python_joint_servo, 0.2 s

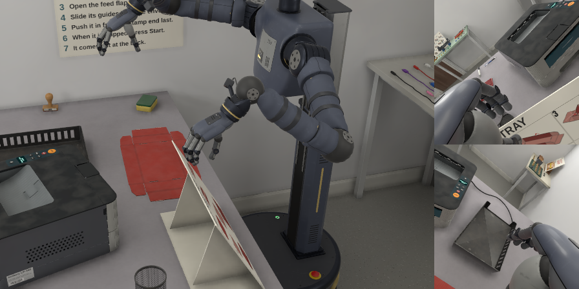R joints 94 26 -67 92 61 -97 58, 604 -87 415, 0 0 -100, 100 0 0, 96, tips 15 -12 123, 21 106 124, 4 106 125, -13 107 122, -28 104 102. L joints 14 66 17 109 66 -86 11, 486 474 323, 7 0 -100, -100 -1 -7, 39, tips 15 -21 124, 21 -74 125, 4 -76 125, -12 -76 122, -27 -77 109. Torso joints 709. Base. Camera 894 1785 1176, -28 -81 -51, -95 31 3
right.servo_j([1.640, 0.455, -1.162, 1.599, 1.059, -1.698, 1.004])
right.gripper.move(0.096)
right.move_thumb(0.015, -0.012, 0.123)
right.move_index(0.021, 0.106, 0.124)
right.move_middle(0.004, 0.106, 0.125)
right.move_ring(-0.013, 0.107, 0.122)
right.move_little(-0.028, 0.104, 0.102)
left.servo_j([0.239, 1.158, 0.304, 1.910, 1.155, -1.506, 0.198])
left.gripper.move(0.039)
left.move_thumb(0.015, -0.021, 0.124)
left.move_index(0.021, -0.074, 0.125)
left.move_middle(0.004, -0.076, 0.125)
left.move_ring(-0.012, -0.076, 0.122)
left.move_little(-0.027, -0.077, 0.109)
torso.move(0.709)
base.move(0.000, 0.000, 0.000)

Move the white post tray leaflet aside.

left.servo_j([0.203, 1.129, 0.314, 1.876, 1.122, -1.463, 0.155])
left.gripper.move(0.042)
left.move_thumb(0.015, -0.018, 0.124)
left.move_index(0.021, -0.074, 0.126)
left.move_little(-0.027, -0.078, 0.109)
